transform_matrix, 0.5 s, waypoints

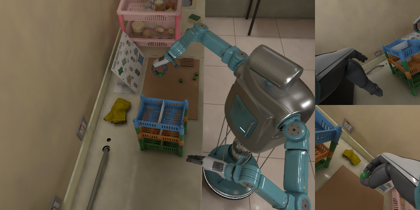R 448 -396 339, 0 0 -100, 87 -49 0, 18, tips 16 31 124, 21 64 125, 4 63 125. L 483 201 395, 18 -50 -85, -79 44 -43, 96, tips 16 13 123, 21 -104 125, 4 -107 125. Base. Camera 749 546 1418, -16 -56 -81, -93 35 -6
right matrix: 0.493 0.870 -0.002 0.448 0.870 -0.493 -0.002 -0.396 -0.002 0.000 -1.000 0.339; gripper: 0.018; thumb: 0.016 0.031 0.124; index: 0.021 0.064 0.125; middle: 0.004 0.063 0.125
left matrix: -0.590 -0.787 0.179 0.483 -0.742 0.442 -0.504 0.201 0.317 -0.430 -0.845 0.395; gripper: 0.096; thumb: 0.016 0.013 0.123; index: 0.021 -0.104 0.125; middle: 0.004 -0.107 0.125
base: 0.000 0.000 0.000

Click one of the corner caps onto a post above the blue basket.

right matrix: 0.314 0.949 0.000 0.546 0.949 -0.314 0.002 -0.293 0.002 -0.001 -1.000 0.393; gripper: 0.002; thumb: 0.016 0.041 0.121; index: 0.021 0.059 0.124; middle: 0.004 0.060 0.124
left matrix: -0.591 -0.787 0.179 0.483 -0.741 0.442 -0.505 0.201 0.318 -0.431 -0.845 0.395; thumb: 0.016 0.012 0.122; index: 0.021 -0.105 0.124
